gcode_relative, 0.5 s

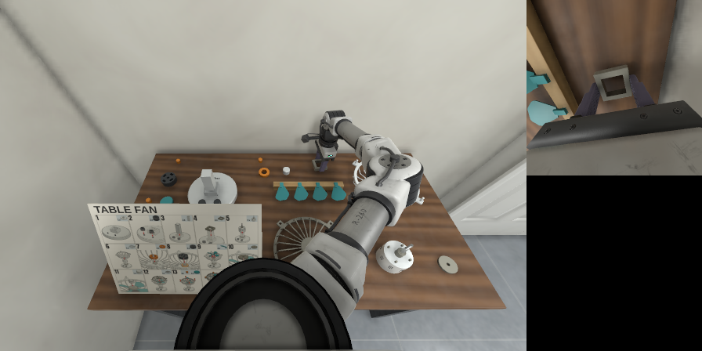R 840 -244 34, 1 0 -100, 99 11 1, 53. Base. Head 0 52. Camera 246 0 700, 62 0 -78, 0 -100 0

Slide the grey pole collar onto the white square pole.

G91 G1 X-28.6 Y89.9 Z36.5 A-0.3 B0.5 C-0.8 S42.7
